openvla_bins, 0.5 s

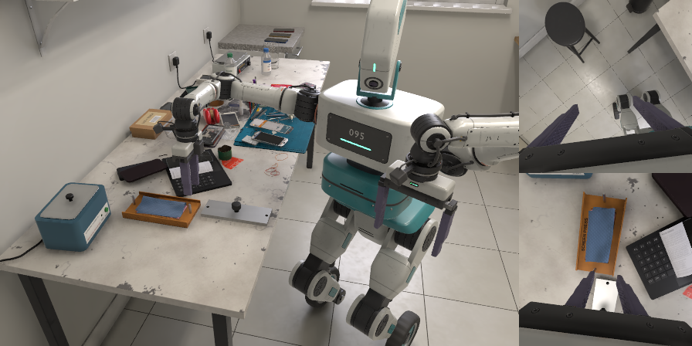R -214 41 1340, 0 86 51, 24 -49 84, 52. L 331 140 961, 1 84 54, -73 -36 57, 128. Base. Camera 854, -1 -84 -54

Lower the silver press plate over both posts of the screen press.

220 137 115 135 129 127 103 128 128 128 128 128 128 255 128 128 128
